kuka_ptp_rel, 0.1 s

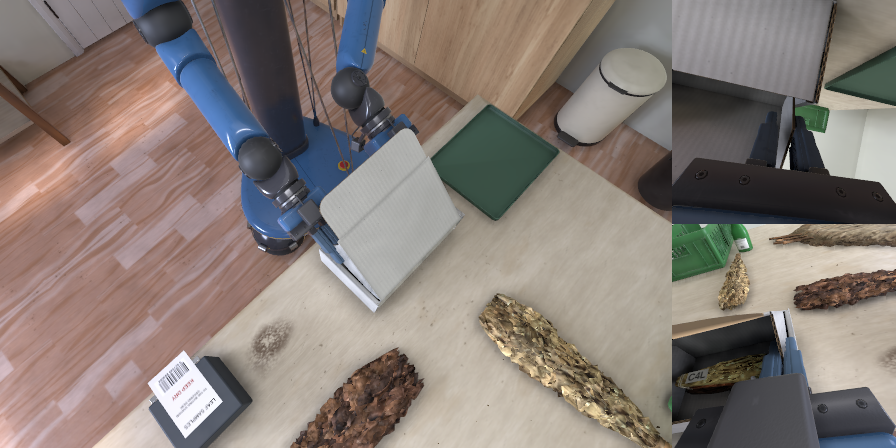R joints -3 -14 97 20 -20 -19, 537 -162 836, 89 17 -42, 17 -98 -4, 6. L joints -42 -9 93 -63 -55 82, 490 61 833, 88 19 -44, -23 97 -4, 19. Torso joints 701. Base. Camera 700 -264 1440, -33 19 -92, 54 84 -2

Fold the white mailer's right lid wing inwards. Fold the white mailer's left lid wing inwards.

R: GRIP(4.1)
L: PTP_REL {A1 0.01, A2 -0.05, A3 0.07, A4 0.01, A5 0.00, A6 -0.03}
L: GRIP(22.8)
